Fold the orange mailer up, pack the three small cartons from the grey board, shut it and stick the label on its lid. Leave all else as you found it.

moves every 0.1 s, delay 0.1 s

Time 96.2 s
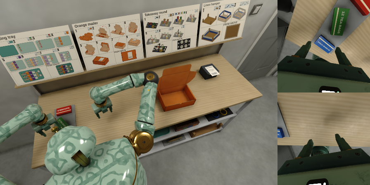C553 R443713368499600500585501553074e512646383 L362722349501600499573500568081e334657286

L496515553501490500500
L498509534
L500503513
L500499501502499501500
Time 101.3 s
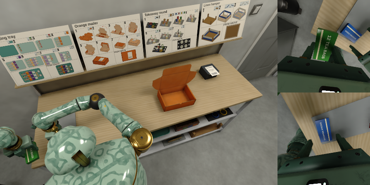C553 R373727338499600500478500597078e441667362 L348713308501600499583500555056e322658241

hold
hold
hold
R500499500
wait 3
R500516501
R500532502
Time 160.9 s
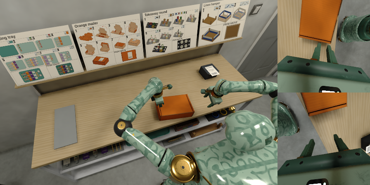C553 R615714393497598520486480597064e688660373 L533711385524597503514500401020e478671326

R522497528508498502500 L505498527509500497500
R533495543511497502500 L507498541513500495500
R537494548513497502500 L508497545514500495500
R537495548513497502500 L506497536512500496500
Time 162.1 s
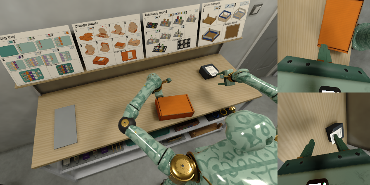C553 R655713450481575563481434573064e711679361 L535710405530592523515519403000e482676332

R536506546514497503500
R528505536511497502500
R514502518507499501500
R503499504
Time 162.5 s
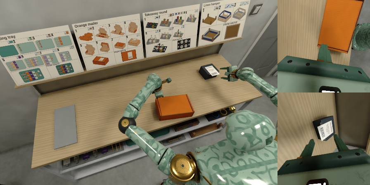C553 R666716465476565572481424562064e711683361 L535710405530593523515519403000e482676332

hold
hold
hold
hold
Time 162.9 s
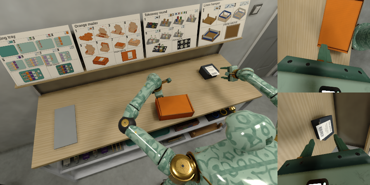C553 R666715464477564573481423561064e711683360 L535710405530592523515519403000e482676332

R499499500
R499499501
hold
hold
hold
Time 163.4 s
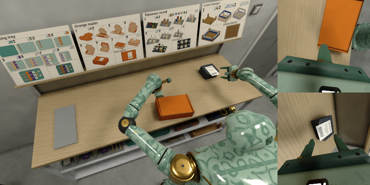C553 R665715465476564573481423561064e710683361 L535710405530592523515519403000e482676332

R498510511
R497520523499499500500
R496525527
R496520524
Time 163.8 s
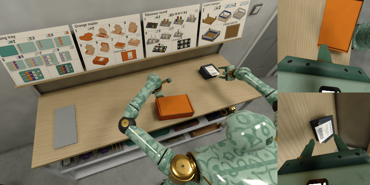C553 R664722473476565572480424562064e703686366 L535710405530593523515519403000e482676332

R496516519
R497513514501500500460
R498508508501500500460
R499502503500501500460
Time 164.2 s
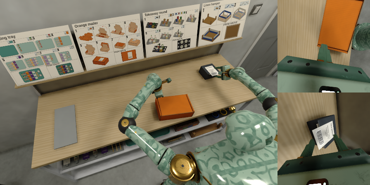C553 R663728478476565572480424562033e696689370 L536710405530592523515519403000e482676332

R499497503501501500466
hold
hold
hold
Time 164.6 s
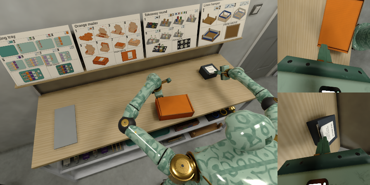C553 R662728479476564573481424561000e695689370 L535710405530592523515519403000e482676332

hold
hold
hold
R501499499500500500500
hold
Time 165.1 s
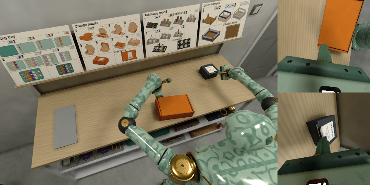C553 R662728479476564573481423561000e695689370 L535710405530592523515519403000e482676332

R501497499
R501485498
R501469497e507484499
R501454494e510477498
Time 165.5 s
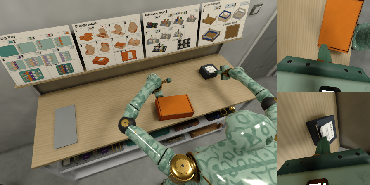C553 R662724479476564573481423561000e697686370 L535710405530593523515519403000e482676332

R500448491
R490455484
R478468477500501500500
R465484470500502500500
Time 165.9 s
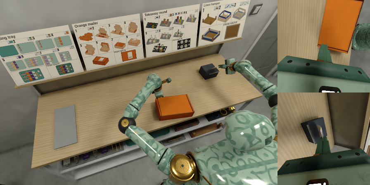C553 R660705474476564573481423561000e702678368 L535710405530592523515519403000e482676332

R456496465500502500500
R451501462500502500500
R450501461499502500500
R450501461499502500500e491495506
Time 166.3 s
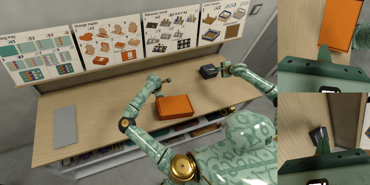C553 R643703459479564574483423562000e703677367 L535710405530592523515519403000e482676332

R450501461500502500500e487494509
R450502461500502500500
R450502461499502500500
R449501461499503500500
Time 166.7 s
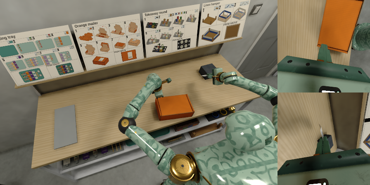C553 R623704442481564574485423562000e696675371 L535710405530593523515519403000e482676332

R449501461500503500500
R450501461500502500500
R451501461500502500500
R451501461500502500500
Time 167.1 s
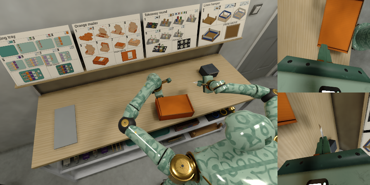C553 R603704426484564575487423563000e680673377 L535710405530593523515519403000e482676332

R451501461500502500500e449486510
R451501462500503500500
R452501462500503500500
R452501461499502500500
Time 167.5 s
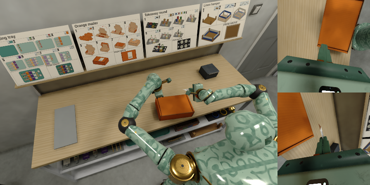C553 R583705409487564576490423563000e657667379 L535710405530593523515519403000e482676332

R455501464499502500500
R471500476
hold
R500499499500500501500
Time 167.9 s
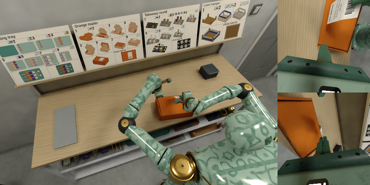C553 R568705397489565576491424564000e642663377 L535710404531592523515519403000e482676332

hold
hold
hold
hold
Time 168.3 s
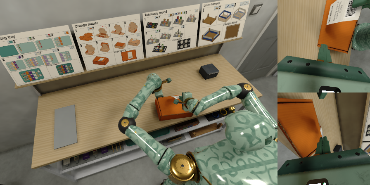C553 R568705397489565576492424564000e642663377 L535710405530592523515519403000e482676332

R502500500
hold
R501499499
hold
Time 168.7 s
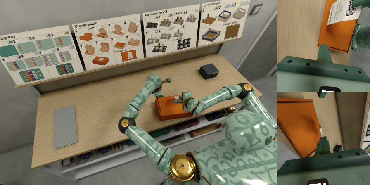C553 R568705397489565575492424564000e643663377 L535710405530592523515519403000e482676332

hold
hold
R501510499
R501521498 L503500500
R501526495 L518506503
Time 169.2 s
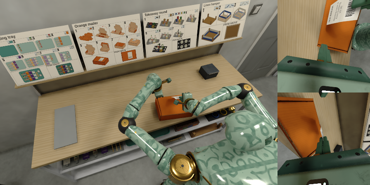C553 R569709397489565575491424564000e642666377 L536710405530592523515519403000e482676332

R501525491 L533511506
R502524488 L542514507
R502523486 L543514507
R501524488 L542516506
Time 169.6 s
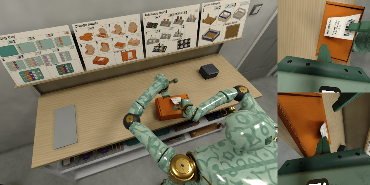C553 R569720392489564576491424564000e640671377 L551716408530593522515519403000e490679340

R501523491 L540518506500501499500
R501515495 L535523505
L529528503
R500500499 L517527501501500500500
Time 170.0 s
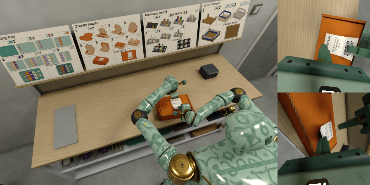C553 R570727390489565576492424564000e639674377 L566726411531593522514518403000e500684346

R500499499500500500514 L506521500
R500498499 L500510500
R500496499
R500496497
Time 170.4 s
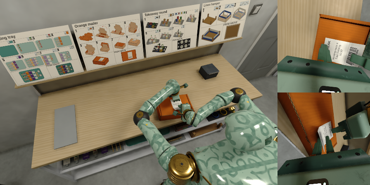C553 R570726390489564576492424564014e639674377 L567731411531592523514519403000e501687346

R500497495
R501498489
R502498484
R503497477 L499493499
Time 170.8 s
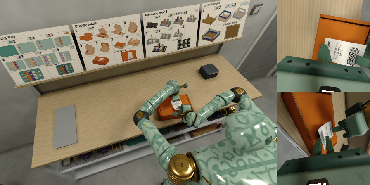C553 R570725386488564576492424564014e638672376 L567731411531592523514519403000e501687346

R506495475499500500536 L500486496
R522491484495500499500e515487502 L502486481
R540486497491501498500e543489508 L503495467
R550484504488501499500e558492507 L503505474
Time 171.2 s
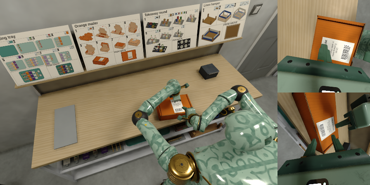C553 R579721380489569571491428569050e644667378 L568727404531592523514519403000e497684344

R552484505488500499500e564493503 L501512489
R552484505488500498500e565495498 L500512498
R551484505488500498500 L500509499
R551483504488501498500 L501504499
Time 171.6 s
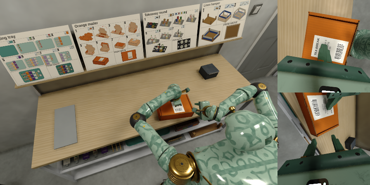C553 R600715382491581559489441580050e671665378 L568731402531592523514519403000e496687343

R548485504488501498500 L500501499
R531490503492500499500 L500494499
L501486496
L502487481
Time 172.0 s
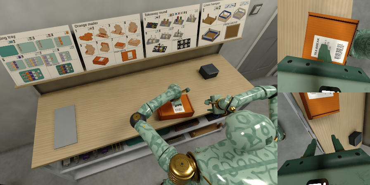C553 R613711384492587549488450586050e687664374 L569729401531592523514519403000e496685343

L503495467
R501499499 L502505473
L501511489
L500513498
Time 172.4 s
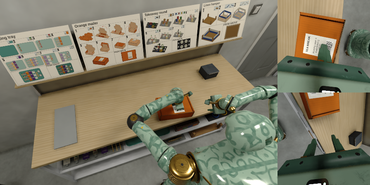C553 R613711384492587549488450586050e687664374 L570730392531592523514519403000e492686341

L500510499
L500504499
hold
hold
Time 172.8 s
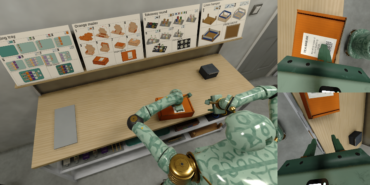C553 R613711384492587549488450586050e687664374 L570731392531592523514519403000e492687340

hold
hold
L496487499500500500540
L490471497500500500540
L477466496500500500540
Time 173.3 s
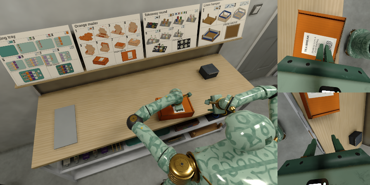C553 R613711384492587549488450586050e687664374 L568726392531592523514519403036e490684340

R500499499 L465473493500500501514
L459478493
L458479493
L458478493
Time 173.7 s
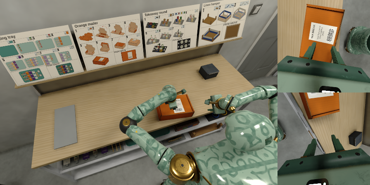C553 R613711384492587549488450586050e687664374 L553716389531592523514520403050e481678330

L458478492
L457479492
L461480493
L475487495
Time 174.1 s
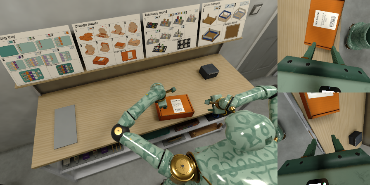C553 R613711384492587549488450586050e687664374 L536707385531592523514520403050e473675319

L490495498
hold
hold
hold
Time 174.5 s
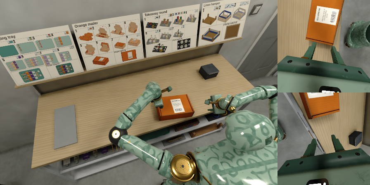C553 R613711384492587549488450586050e687664374 L533706384531592523514519403050e472674317

hold
hold
hold
hold
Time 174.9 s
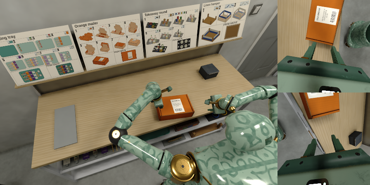C553 R613711384492587549488450586050e687664374 L533706384531592523514519403050e472674317

hold
hold
hold
hold
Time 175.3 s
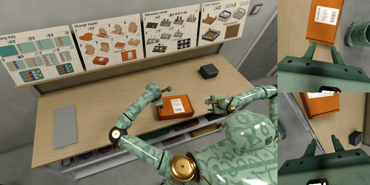C553 R613711384492587549488450586050e687664374 L533706384531592523514519403050e472674317

done
